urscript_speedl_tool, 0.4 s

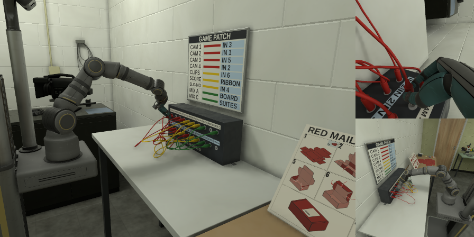R -47 309 1322, 60 78 18, -51 20 84, 3, tips 13 28 105, 13 50 106, 5 38 53. Base. Camera 459, 0 24 97, 100 -1 0

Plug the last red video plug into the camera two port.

speedl(in_tool([-0.023, -0.011, 0.018, 0.00, 0.00, 0.00]), a=5)
rq_move(255)
set_thumb([0.003, 0.019, -0.012])
set_index([0.006, -0.018, -0.012])
set_middle([0.000, 0.000, 0.000])
set_base([0.000, 0.000, 0.000])
